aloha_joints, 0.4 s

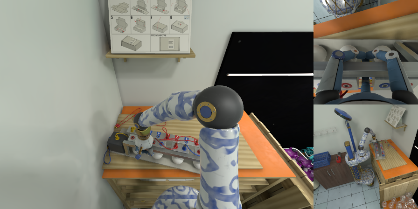R joints 1 25 40 119 -23 43 7, 385 215 963, 0 1 -100, 68 74 1, 0, tips 0 -8 133, 6 3 134, -6 3 134. Torso joints 573. Base. Head 0 40. Camera 25 151 1607, 76 0 -64, 0 -100 0
[0.016, 0.439, 0.704, 2.085, -0.408, 0.748, 0.117, 0.00, 0.000, -0.008, 0.133, 0.006, 0.003, 0.134, -0.006, 0.003, 0.134, 0.573, 0.000, 0.000, 0.000, 0.002, 0.700]

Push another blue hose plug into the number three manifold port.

[0.026, 0.423, 0.716, 2.079, -0.391, 0.767, 0.104, 0.00, 0.000, -0.004, 0.131, 0.002, 0.000, 0.130, -0.001, 0.000, 0.130, 0.573, 0.000, 0.000, 0.000, 0.002, 0.701]
